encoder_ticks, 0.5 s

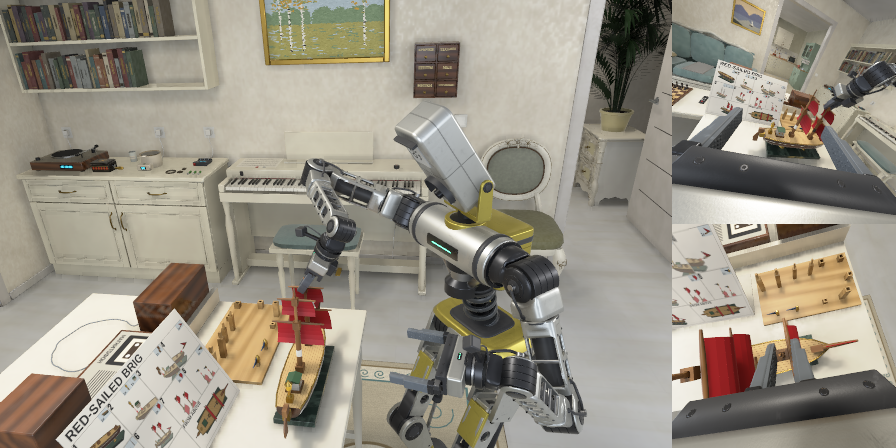R joints 118 41 -109 127 -101 95 118, 413 -200 1051, 41 -34 -84, -60 -80 3, 20. L joints -3 24 33 136 -84 73 -26, 374 218 1103, 62 -78 -7, -77 -62 13, 110. Torso joints 421. Base. Camera 808 814 1725, -40 -81 -42, -89 46 -4
3390,2519,813,3492,904,3132,3396,20,2015,2316,2419,3590,1096,2882,1749,110,421,0,0,2048

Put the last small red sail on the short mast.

3387,2518,811,3493,900,3131,3398,36,2015,2316,2419,3590,1096,2882,1749,110,421,0,0,2048
